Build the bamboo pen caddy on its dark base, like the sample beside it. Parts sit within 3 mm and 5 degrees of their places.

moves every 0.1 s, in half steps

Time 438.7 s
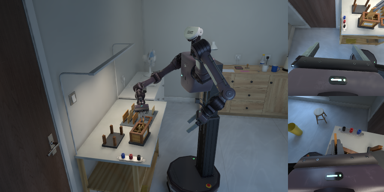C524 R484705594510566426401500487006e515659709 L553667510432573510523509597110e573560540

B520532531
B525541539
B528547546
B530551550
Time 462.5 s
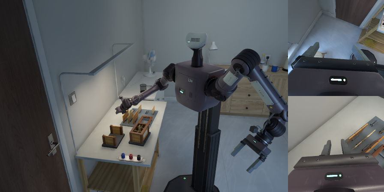C524 R428719661458567562584501555032e527661673 L597668433434573482482508598110e603560469

R534502613503580499500
R535502610501578498500
R535504605500576500500
R535508599500572500500
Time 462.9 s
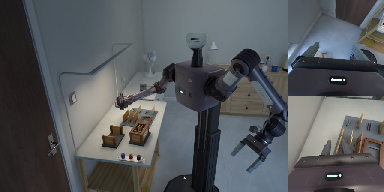C524 R435719684500567574600500500032e522666667 L597668433434573482482508598110e603560469

R531520582500562500500
R523534562500548500500
R514536535501528498500
R507530511
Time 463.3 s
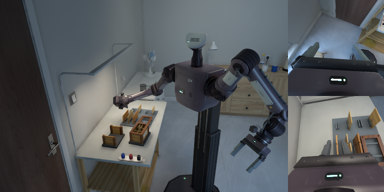C524 R439726696523567571595499470032e515669661 L596668433434573482482508598110e603560469

R502518501
R503506499501500503500
hold
hold
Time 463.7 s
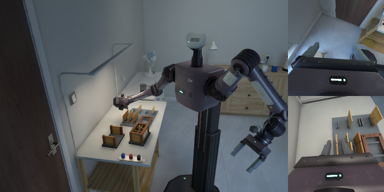C524 R439728696522566571595500470032e515669660 L597668433434573482482508598110e603560469

R503516508
R506534513
R508544514
R507546515498498499500
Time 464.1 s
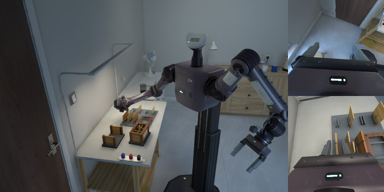C524 R440736698522566571595500470032e514670659 L596668433434573482482508598110e603560469

R508542514
R505532510
R504518506
hold
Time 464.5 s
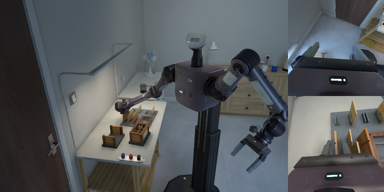C524 R441742700522567571596499470032e513671656 L596668433434573482482508598110e603560469

hold
R502496501500500500468
hold
hold
hold
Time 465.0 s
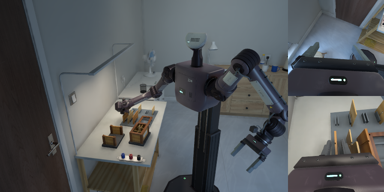C524 R441742700522567571596499470032e513671656 L597668433434573482482508598110e603560469

hold
hold
hold
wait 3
R502480501
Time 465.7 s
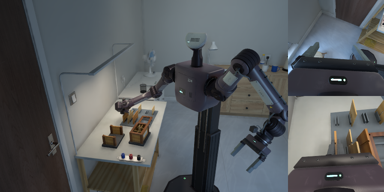C524 R441742700522567571596499470007e513671656 L596668433434573482482508598110e603560469

R502458501
R502428501
R502404501
R503390499500498500500
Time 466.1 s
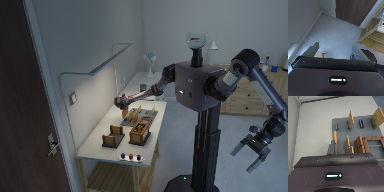C524 R441727700522567571596500471007e517669662 L596668433434573482482508598110e603560469

R498390493501492498500
R488408474501468496500
R477430455500442496500e539482532
R471462440500428494500
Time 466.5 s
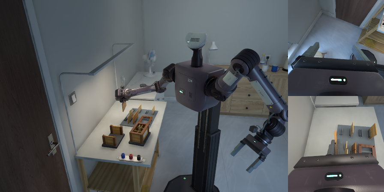C524 R438707694505567574600498495007e524665669 L596668433434573482482508598110e603560469

R469484435500424494500
R468496432500422494500
R467500430500420496500
R468502428501420496500
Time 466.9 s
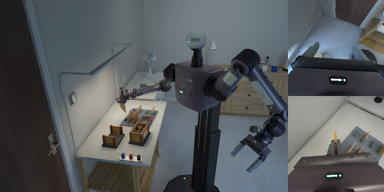C524 R431705679466567566585493552007e535665671 L597668433434573482482508598110e603560469

R470500427504422495500
R471500425504422495500
R472500423503420497500
R473500424503420497500
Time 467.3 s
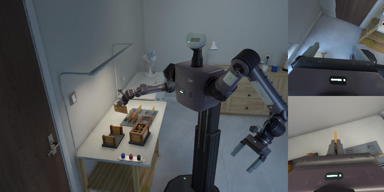C524 R424705662436567538541488590007e545666670 L597668433434573482482508598110e603560469

R476500422505422498500
R478500423504422500500e492490510
R480502424504420500500e478482517
R480502422504420500500e461474524
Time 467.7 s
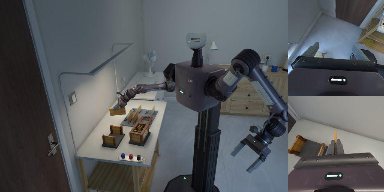C524 R418705645425566498482483597007e544664672 L597668433434573482482508598110e602560469

R482500423504422500500e445468526
R484500423506422502500
R486500424505422504500
R488500425503422503500
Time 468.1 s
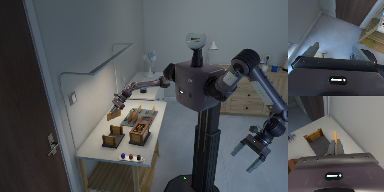C524 R415705629435566463436478574007e530657677 L596668433434573482482508598110e603560469

R490504430503426503500
R492514441503438503500
R495524457503450503500e417446492
R499528480501472503500e447462493
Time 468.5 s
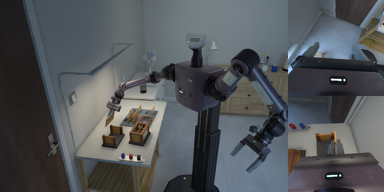C524 R413709613462566435407475528007e510645677 L596668433434573482482508598110e603560469

R501526496499490502500
R504516501
hold
R502498501
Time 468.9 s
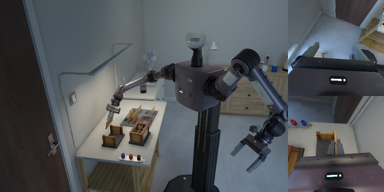C524 R413713613465566433406474524007e508644676 L597668433434573482482508598110e603560469

hold
hold
hold
R497498484
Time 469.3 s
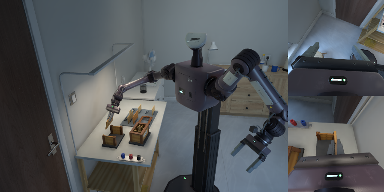C524 R412713613465566434406474524007e508644676 L596668433434573482482508598110e603560469

R493498467502500501500
R491500460
R493504463
R497506475500502500500
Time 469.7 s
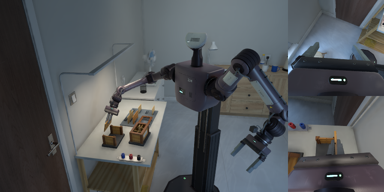C524 R410713605465566434406474524007e504646673 L596668433434573482482508598110e603560469

R501508487
R502514494
R502518501
R502516501
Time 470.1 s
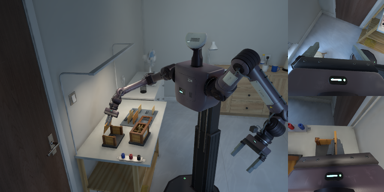C524 R410717603464566434407474525007e504648671 L597668433434573482482508598110e603560469

R502512501
R502508501
R504504501
R504502500e495494502
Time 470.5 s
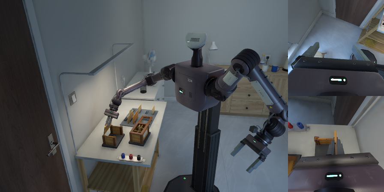C524 R410719603464566435407474525007e503649671 L596668433434573482482508598110e603560469

R503502499e491490501
R500502500498500499500e491496496
R498502499498500495500
R495502502496500488500
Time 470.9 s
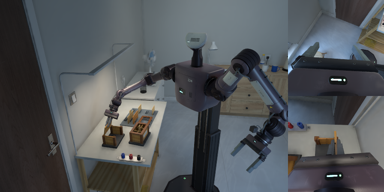C524 R410720603465567434406476525007e502648670 L597668433434573482482508598110e603560469

R492500503493500480500
R490502505491500477500
R492502505491500477500
R492504505494500483500
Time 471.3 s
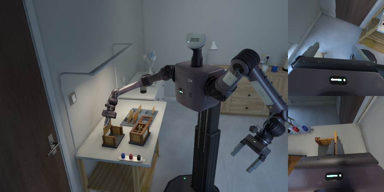C524 R407721604476567430404493526007e494648664 L596668433434573482482508598110e603560469

R494504504496500488500
R499500504498500493500
hold
R502498501
